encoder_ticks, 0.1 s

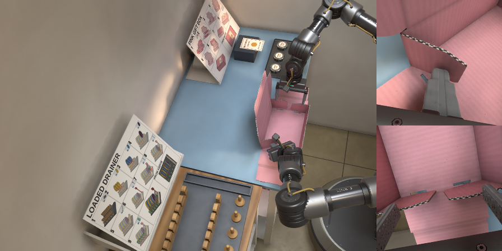R joints 103 33 -116 109 -59 7 -104, 500 -192 926, 0 18 -98, 100 -1 0, 109. L joints 86 30 -118 114 -15 -33 -80, 529 42 881, 45 -57 -68, -78 -62 0, 0. Torso joints 736. Base. Camera 440 916 2382, 27 -49 -83, -94 -30 -13
3224,2422,732,3291,1377,2130,866,109,3023,2385,704,3349,1873,1676,1135,0,736,0,0,2048

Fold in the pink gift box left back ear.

3215,2419,728,3290,1381,2119,866,110,3014,2308,728,3314,1815,1591,1258,0,736,0,0,2048
